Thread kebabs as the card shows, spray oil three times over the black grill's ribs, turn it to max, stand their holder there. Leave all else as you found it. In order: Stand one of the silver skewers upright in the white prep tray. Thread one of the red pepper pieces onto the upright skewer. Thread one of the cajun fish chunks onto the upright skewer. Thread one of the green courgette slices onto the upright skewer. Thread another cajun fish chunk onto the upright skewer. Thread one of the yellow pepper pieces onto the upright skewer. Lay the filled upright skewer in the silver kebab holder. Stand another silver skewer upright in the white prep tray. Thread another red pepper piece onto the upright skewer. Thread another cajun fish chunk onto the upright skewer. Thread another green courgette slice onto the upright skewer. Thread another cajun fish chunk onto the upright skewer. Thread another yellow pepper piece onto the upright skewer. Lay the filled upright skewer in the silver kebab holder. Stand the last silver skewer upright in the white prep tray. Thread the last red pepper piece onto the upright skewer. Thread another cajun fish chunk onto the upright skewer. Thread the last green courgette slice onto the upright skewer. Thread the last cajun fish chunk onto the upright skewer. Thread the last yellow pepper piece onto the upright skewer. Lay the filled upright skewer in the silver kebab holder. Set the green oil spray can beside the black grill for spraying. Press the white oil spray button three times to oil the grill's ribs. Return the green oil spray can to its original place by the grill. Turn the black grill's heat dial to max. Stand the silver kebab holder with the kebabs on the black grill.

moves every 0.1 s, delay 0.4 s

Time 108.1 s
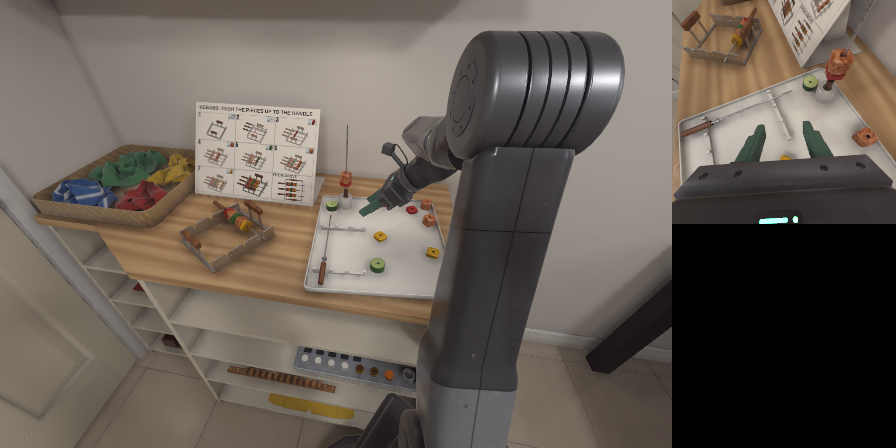C538 R521613406438574527540499592053e541517315 E540539

R506508465499496499500
R505506475499497500500
R503504484500497500500
R501502492
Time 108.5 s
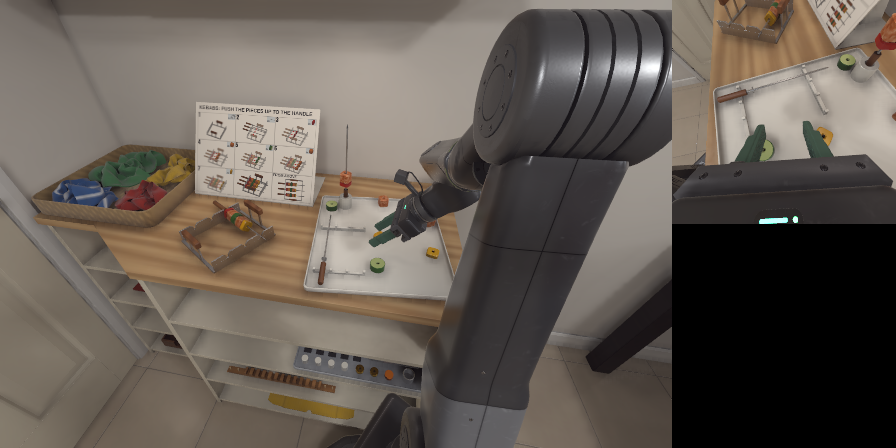C538 R525619384436574522531499595053e542513305 E540539

hold
hold
hold
hold
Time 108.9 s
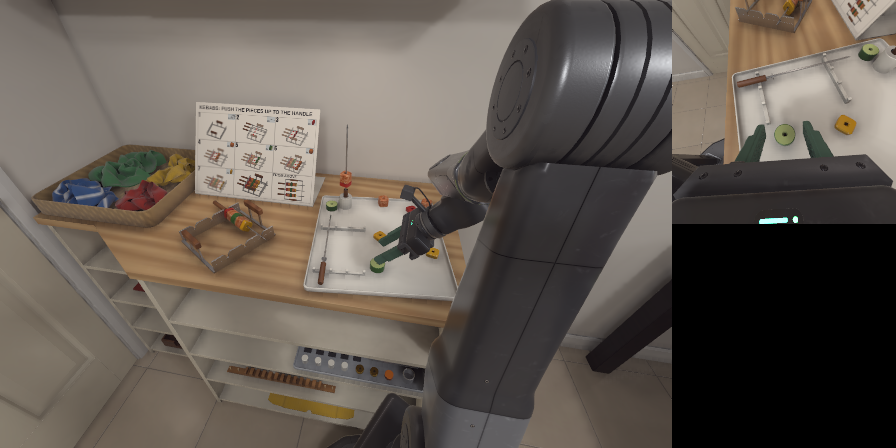C538 R527621375436574519527499596053e543512300 E540539

hold
hold
R501500500
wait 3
R498507500
R495515501
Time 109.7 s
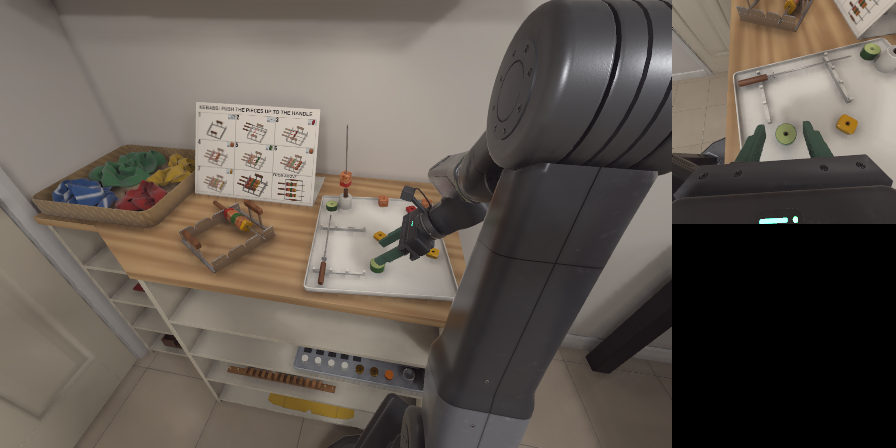C538 R527621374436574518527499596053e543512300 E540539

R496520501
R498521500
R499517500
R500511500
R500505499
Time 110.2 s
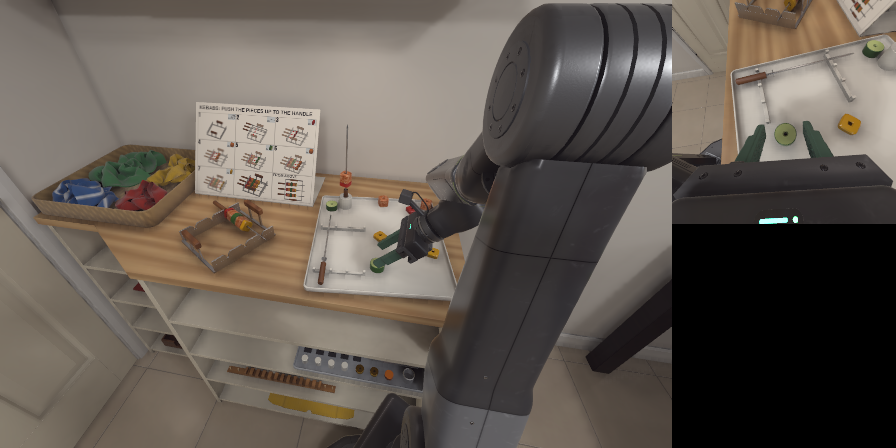C538 R526625375436574518527499596053e543512303 E540539

hold
hold
R500499499500500500477
hold
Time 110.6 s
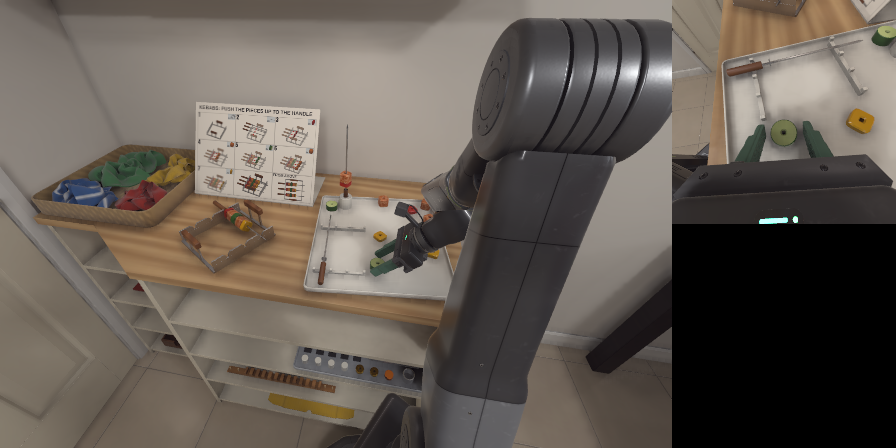C538 R526632375436574518527500596053e544514310 E540539

hold
hold
hold
hold
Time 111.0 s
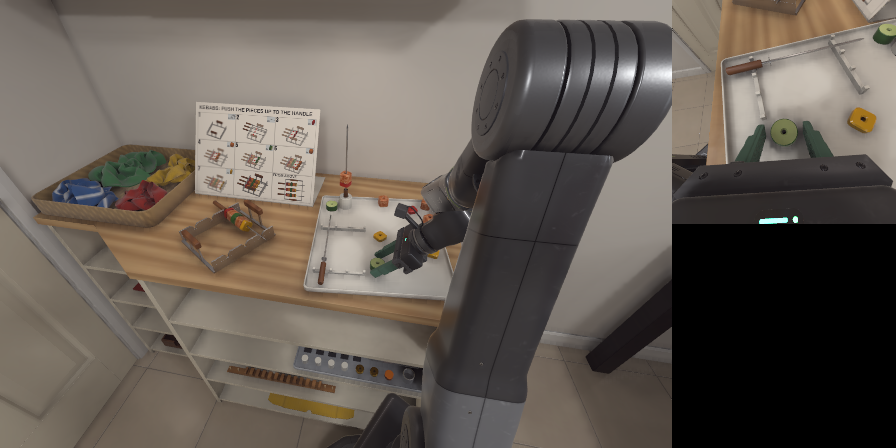C538 R526632375436574518527500596052e544515310 E540539

hold
R500500500500500500490
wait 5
R501488499
R500475499
R499463501
R498456505499501500500
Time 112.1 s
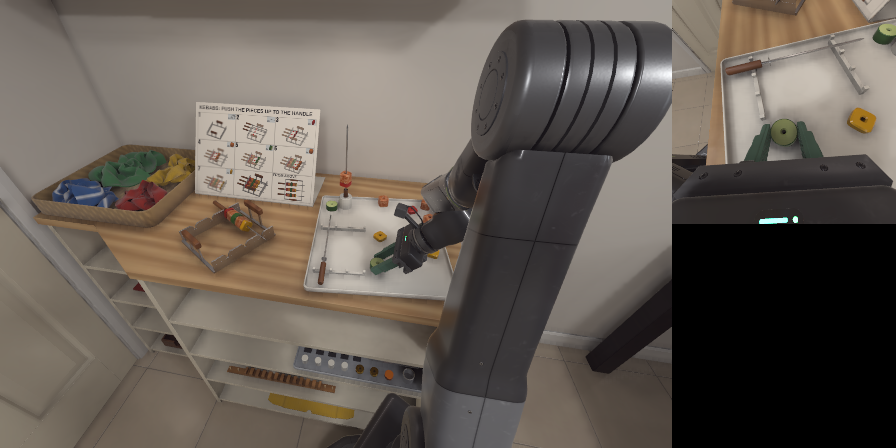C538 R526633375436574518527500596037e544515310 E540539

R496455515500503500500
R493458525500504501500
R491461531500504501500
R490464534500504500500
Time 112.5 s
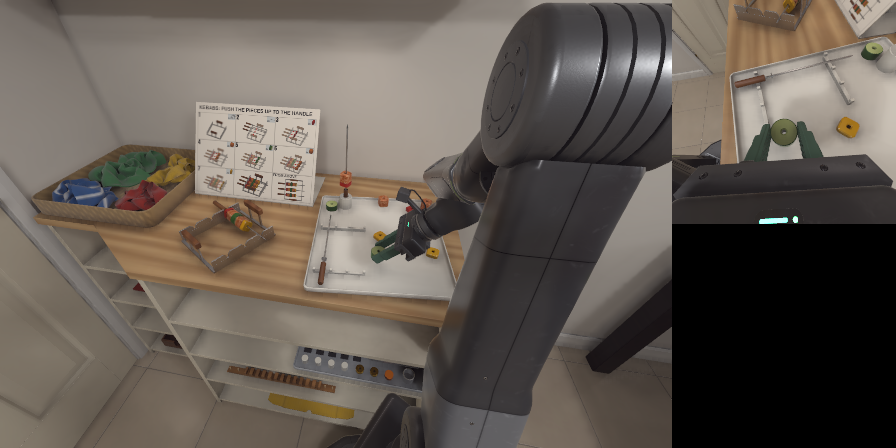C538 R525620376436574518527500596037e542512302 E540539

R491464535501505500500
R491464535501505501500
R491464534500505501500
R490464534500505500500
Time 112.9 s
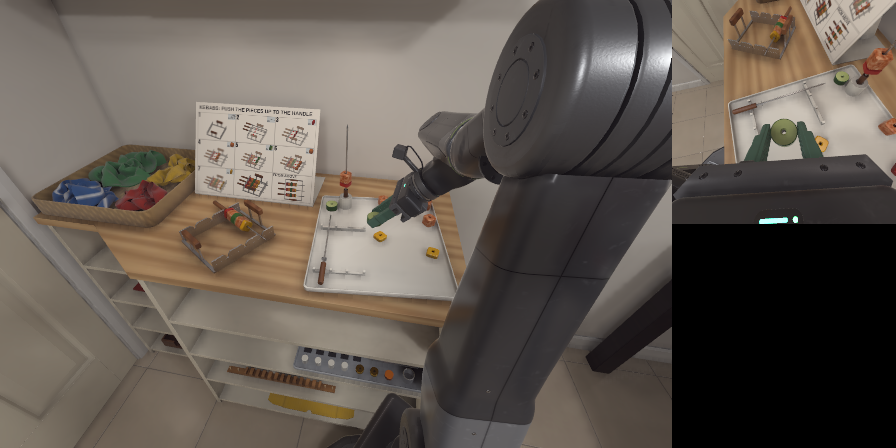C538 R522602388437575521533500595037e540510296 E540539

R490464534501505500500
R491464534501505500500
R491464533501505501500
R490464534501505501500
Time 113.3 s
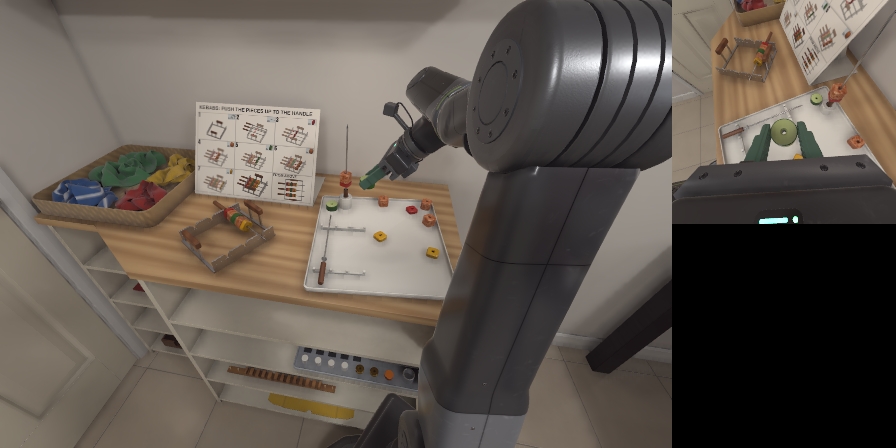C538 R518586403439575526540501592037e539511300 E540539

R490468536500505500500
R490474538500504500500
R490488537
R491500533501501500500
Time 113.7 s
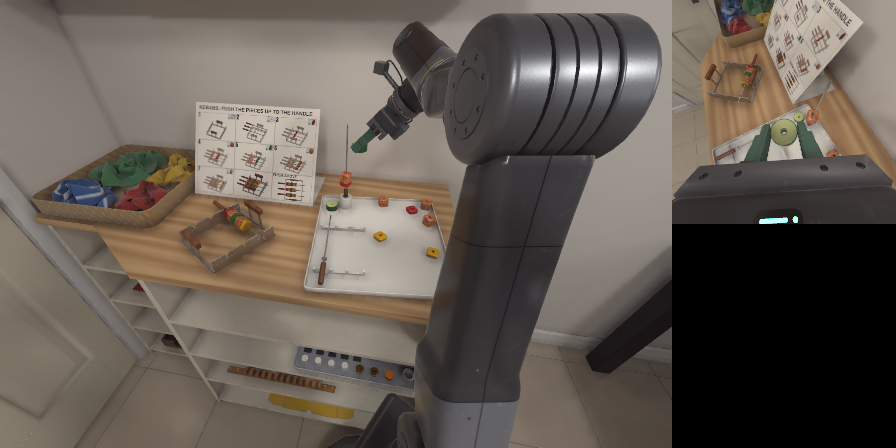C538 R513570419441574531546500589037e538513307 E540539

R493505525
R495503515
R498501506
hold
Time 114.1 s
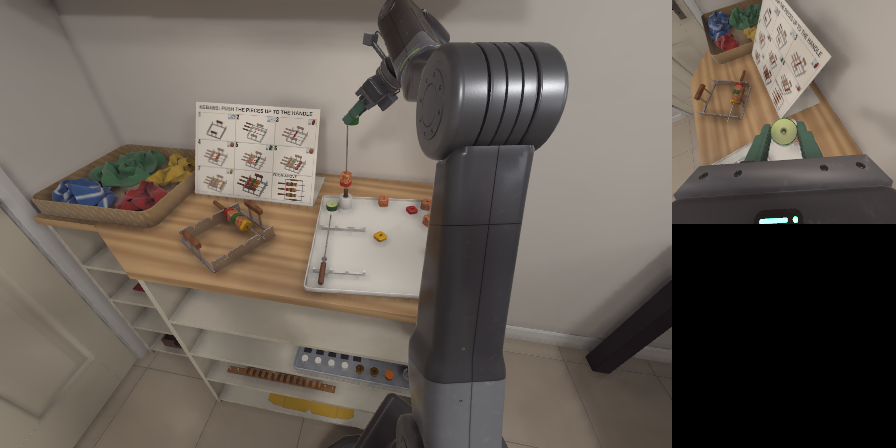C538 R509562436443575533550501586036e535519321 E540539

hold
hold
hold
R500498498
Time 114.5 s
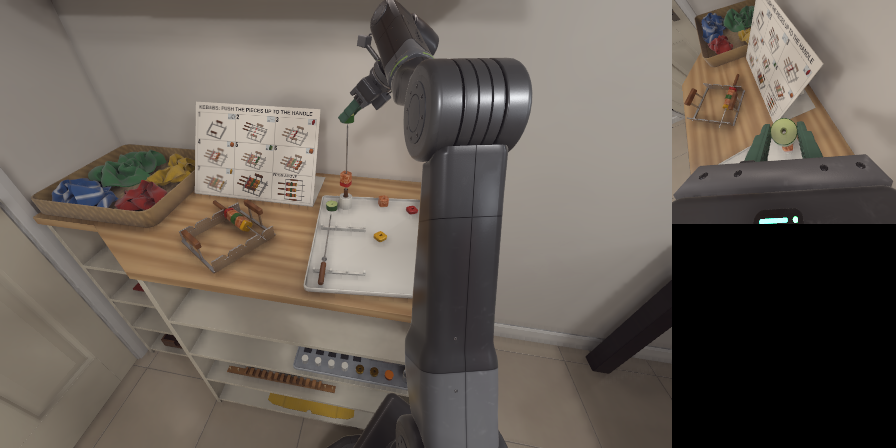C538 R507564442443575534551500586036e534523328 E540539

R500498497
hold
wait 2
R501501499
R501503498
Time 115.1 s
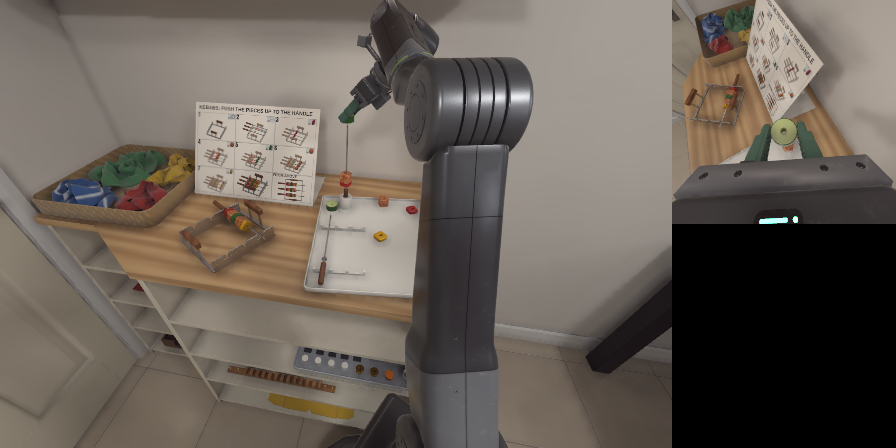C538 R507563442443575534551500586036e534523328 E540539

R500506498
R500507498
R500512499
R500519499
R500528498
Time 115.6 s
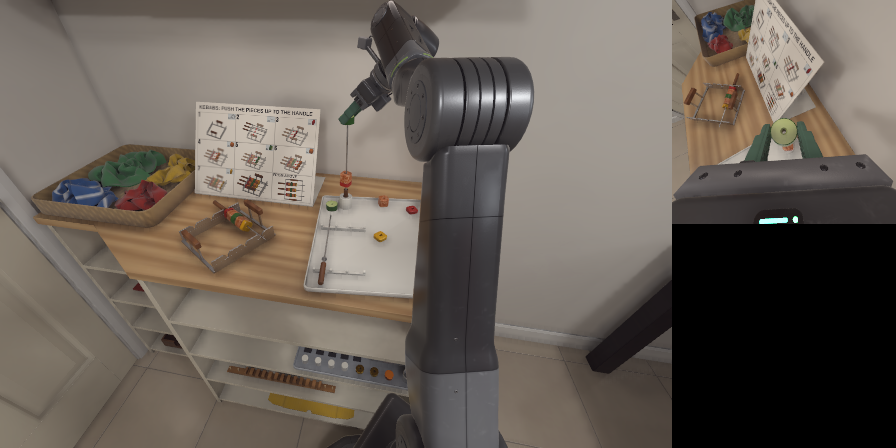C538 R507565441443575534551500586036e534523328 E540539

R500536498
R501542499
R501544499
R500541498
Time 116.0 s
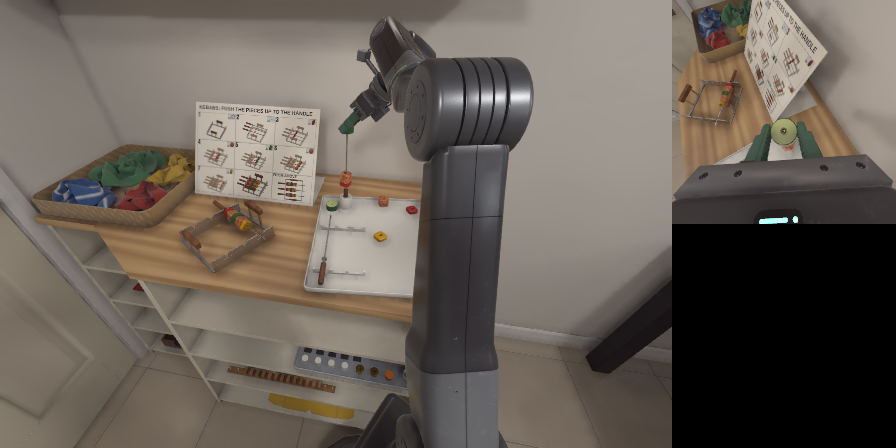C538 R507572442443575534551500586036e534523328 E540539

R500535498
R500525498
R500515498500500500517
R500507498
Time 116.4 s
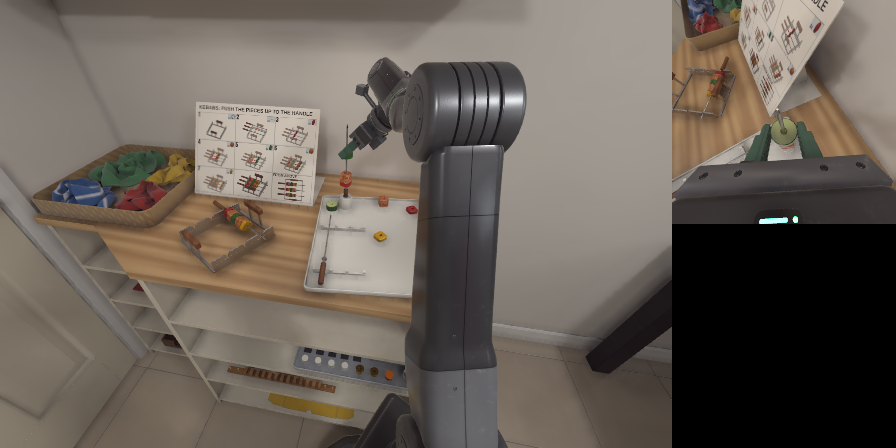C538 R507591442442574534551500586036e534525330 E540539

hold
hold
hold
hold
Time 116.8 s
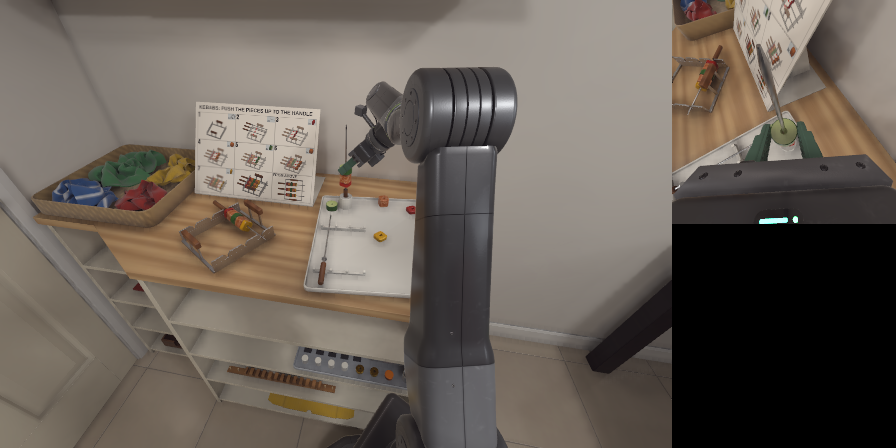C538 R507602441442575534551500586036e534526333 E540539

hold
hold
hold
R509497494500500500491
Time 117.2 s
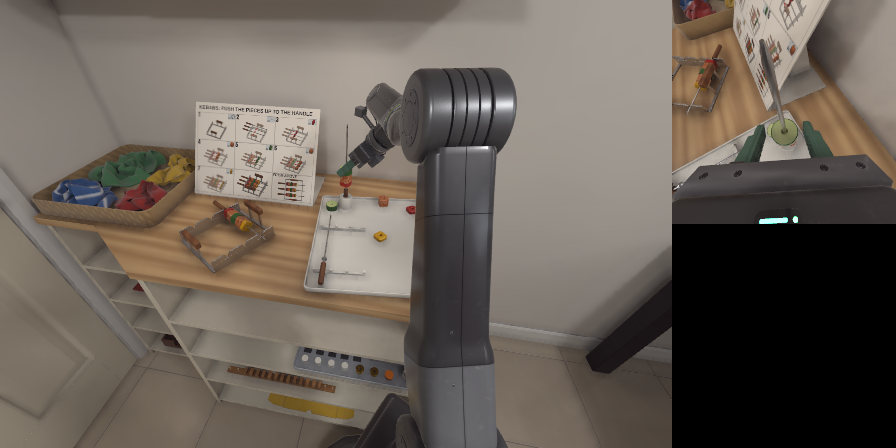C538 R507602441442575534551500586053e534526333 E540539

R519496489
R531497486
R540501487
R546507492
